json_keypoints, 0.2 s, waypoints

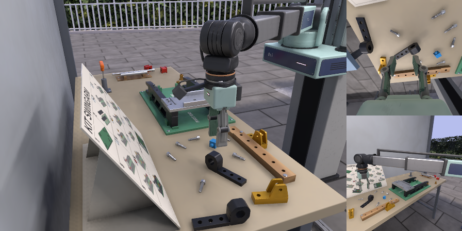R 741 506 926, -1 1 -100, -13 -99 0, 42. Base. Camera 1010 989 1237, -28 -86 -43, -95 32 -3
{"arm": {"points": [741.9, 505.5, 1046.1, 745.0, 536.8, 926.2, 737.0, 475.5, 926.0]}, "base": [0.0, 0.0, 0.000]}

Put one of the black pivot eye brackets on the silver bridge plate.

{"arm": {"points": [764.2, 613.9, 1029.7, 766.6, 646.0, 910.2, 760.2, 585.4, 909.3]}, "base": [0.1, 0.2, 0.000]}
